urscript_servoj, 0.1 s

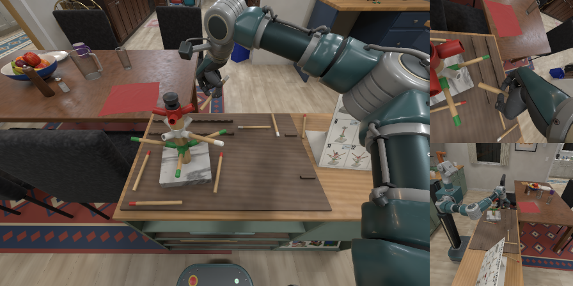R joints 102 25 -86 85 88 -81 20, 580 4 222, -15 -24 -96, 75 61 -27, 0, tips 18 35 106, 19 56 108, 6 45 63, -10 42 56, -22 42 51. Torso joints 617. Base. Head 0 50. Camera 131 -2 534, 64 0 -77, 0 -100 0
servoj([1.7719, 0.4361, -1.4966, 1.4911, 1.5279, -1.4216, 0.3463])
rq_move(254)
set_thumb([0.018, 0.035, 0.106])
set_index([0.019, 0.056, 0.108])
set_middle([0.006, 0.045, 0.063])
set_ring([-0.010, 0.042, 0.056])
set_little([-0.022, 0.042, 0.051])
set_torso([0.617])
set_base([0.000, 0.000, 0.0000])
set_head([-0.0005, 0.8727])

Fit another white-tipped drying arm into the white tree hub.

servoj([1.7991, 0.3931, -1.4989, 1.5436, 1.5474, -1.4568, 0.3846])
set_thumb([0.019, 0.043, 0.103])
set_index([0.020, 0.049, 0.104])
set_ring([-0.010, 0.041, 0.057])
set_little([-0.021, 0.042, 0.052])
set_base([0.000, 0.000, -0.0001])
set_head([-0.0033, 0.8722])
